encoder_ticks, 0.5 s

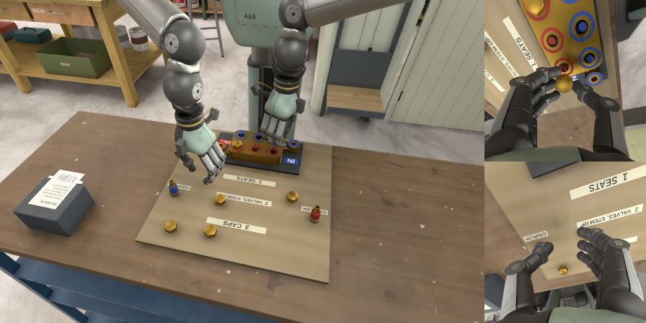R joints 110 17 -119 89 -65 20 84, 568 -85 100, 0 3 -100, 20 98 3, 38, tips 0 -28 145, 23 27 147, 0 27 146, -23 26 146. L joints 112 27 -111 126 -69 7 161, 417 89 113, 5 -3 -100, -90 44 -6, 23, tips 0 19 145, 23 -15 145, 0 -21 147, -23 -15 145. Torso joints 744. Base. Camera 1013 140 618, -68 -18 -71, -24 97 -2
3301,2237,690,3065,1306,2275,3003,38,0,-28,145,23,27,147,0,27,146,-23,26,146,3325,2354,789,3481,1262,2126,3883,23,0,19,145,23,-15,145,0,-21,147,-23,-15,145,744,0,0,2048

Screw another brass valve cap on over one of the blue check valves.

3240,2130,586,2700,1323,2433,2448,39,0,-28,145,23,27,146,0,28,146,-23,26,146,3302,2325,777,3465,1278,2099,3893,8,0,13,142,23,-15,145,0,-13,144,-23,-15,145,744,0,0,2048
